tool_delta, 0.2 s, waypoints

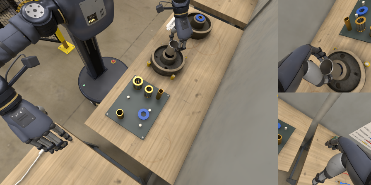R -232 469 81, 0 100 0, 74 0 -68, 96, tips 15 -12 123, 21 106 124, 4 106 125, -13 107 122, -28 104 102. L 207 574 513, -6 99 11, -46 -12 88, 43, tips 15 -16 124, 24 -75 125, 6 -74 125, -10 -42 56, -22 -42 51. Camera 1581, 5 92 39, 100 -5 0

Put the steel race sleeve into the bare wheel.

R500500500 L499499514500500500486t501478496i499511498m500511497r500500500l500500500
